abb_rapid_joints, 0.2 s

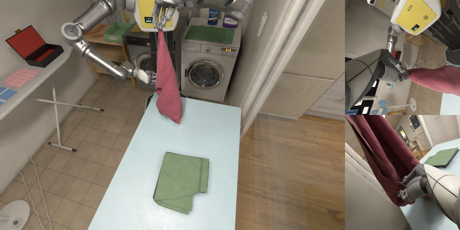R joints 69 50 -103 103 -114 -20 -99, 464 35 273, -39 86 -34, 91 41 0, 0, tips 17 41 135, 25 54 136, 4 52 136, -12 51 131. L joints 82 53 -36 101 136 -88 -73, 544 69 627, 18 -39 -90, 81 58 -9, 0, tips 18 -49 134, 27 -57 137, 5 -48 132, -11 -51 131. Torso joints 884. Base. Camera 1324 158 986, -60 -4 -80, -2 100 -4
T_ROB_R: MoveAbsJ [68.6,50.1,-103.1,102.8,-114.0,-20.1,-98.6], vmax, fine, tool0;
T_ROB_R: g_MoveTo 0.0;
T_ROB_R: Set_thumb [17.0,41.2,134.7];
T_ROB_R: Set_index [25.4,54.3,135.8];
T_ROB_R: Set_middle [4.4,52.3,136.0];
T_ROB_R: Set_ring [-11.5,51.4,131.4];
T_ROB_L: MoveAbsJ [82.0,53.2,-36.2,100.5,136.0,-87.9,-73.5], vmax, fine, tool0;
T_ROB_L: g_MoveTo 0.0;
T_ROB_L: Set_thumb [18.3,-48.7,133.7];
T_ROB_L: Set_index [27.2,-57.3,136.7];
T_ROB_L: Set_middle [5.0,-48.0,131.8];
T_ROB_L: Set_ring [-10.9,-50.8,131.4];
Set_torso [883.6];
Set_base [0.0,0.0,0.0];

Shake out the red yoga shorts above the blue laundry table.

T_ROB_R: Set_thumb [21.8,78.4,116.0];
T_ROB_R: Set_index [19.5,33.2,125.6];
T_ROB_R: Set_middle [5.5,40.0,128.6];
T_ROB_R: Set_ring [-11.5,51.9,131.3];
T_ROB_L: MoveAbsJ [82.1,53.2,-36.2,100.5,136.1,-87.9,-73.5], vmax, fine, tool0;
T_ROB_L: Set_thumb [22.2,-81.4,115.8];
T_ROB_L: Set_index [18.9,-31.5,124.6];
T_ROB_L: Set_middle [5.2,-44.9,130.0];
T_ROB_L: Set_ring [-10.9,-51.7,131.4];
Set_base [0.0,0.2,0.0];
